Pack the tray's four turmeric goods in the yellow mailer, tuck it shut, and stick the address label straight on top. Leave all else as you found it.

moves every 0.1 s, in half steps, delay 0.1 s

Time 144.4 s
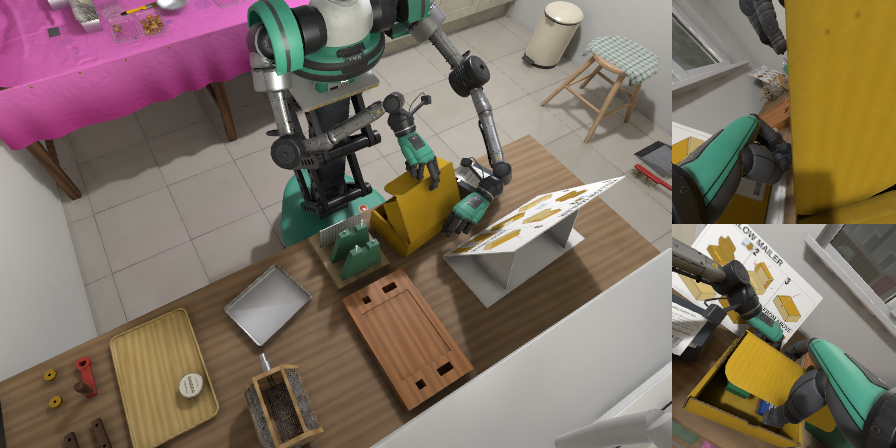C557 R566725436509599487558484420085t515497624i524597626m506597625r490540567l479539560e473724457 L589755408470591472567541562000t514456621i525451625m504451626r490458560l479460554e608701513

R501494498508500506500t500513500i500501500m500501500e507482481
Rt500501500i499500500m500499500e502486483 Lt500501500
R501498498t500506501i499493501m500491500r500500498l500500499 Li501498501
R501502498t500512501i499487501m500485500r500500497l500500497
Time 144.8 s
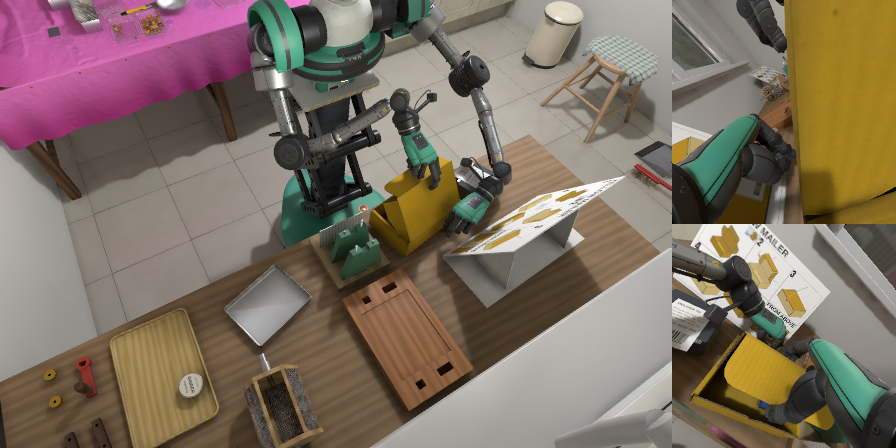C557 R566724436504600494559493419079t515505624i524598625m506598625r490540566l479539560e476720452 L589755408470591472567541562000t514457621i525451625m504450626r490458560l479460554e608701513

R501502498499500498500t501521500i499487501m500485499 Lm501500499
R501502498r500500497l501500497 Lm501501499
R501502498t501522499r500500497l501501498 Lt500495498i498503499m500504498r500500501l500500501
R503502495500500500500l501501498 Lt500500501i499501500m500501500r500500498l500500499
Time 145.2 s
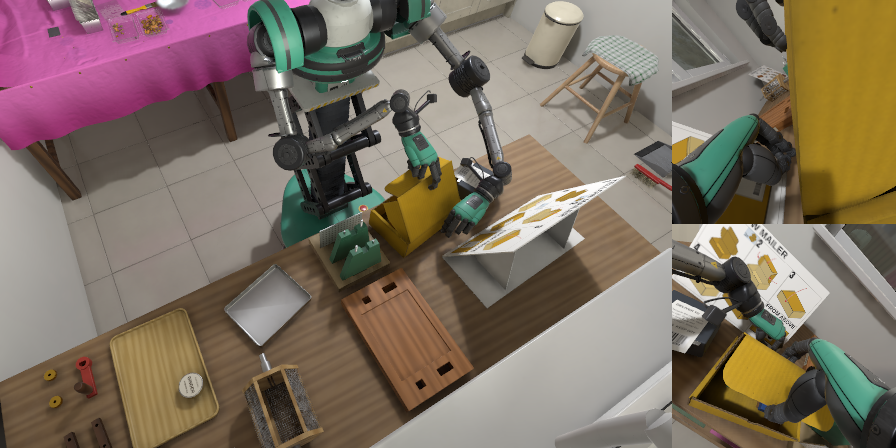C557 R567724436505600493559492420075t515504625i523593626m506594625r490540563l479539557e475720452 L589755408470591472567541562000t514457621i526449626m504450625r490458560l479460554e608701513

R503502495r500500497l500500498 Lr500500499
Re500496494 Ll500500499
Rt500520499i500490501r500500497l500500498 Lr500500501l501500501
Lt499500500i499501500
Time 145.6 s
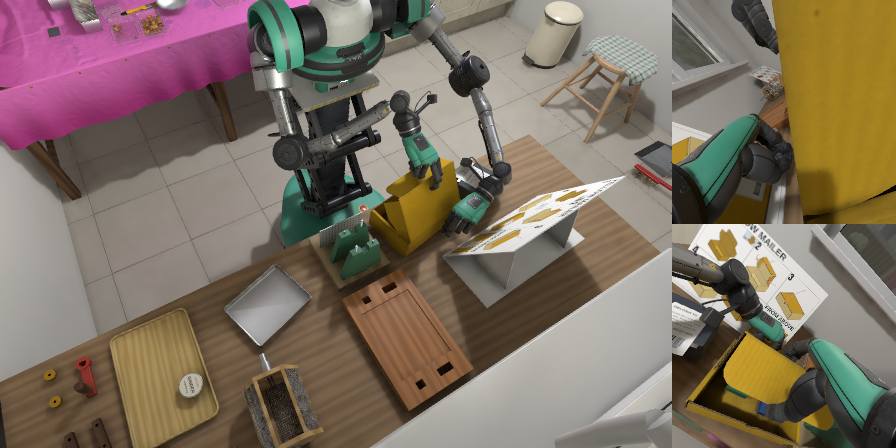C557 R567724435506599492559490420073t515505625i523593626m507593625r491540560l479540554e475719451 L589755408470591472567541562000t514457622i525450626m504450626r490458559l478460554e608701513

hold
Rt500515500i500493501m500491500r500501499l500500499
Rt500505500i500498500m500497500r500501500l500501500
Rt500499500i500501500m500501500r500500501l500500501
Rt500499500i500501500m500501500
R500504500t500498500i500502500m500501500 Lm501501499
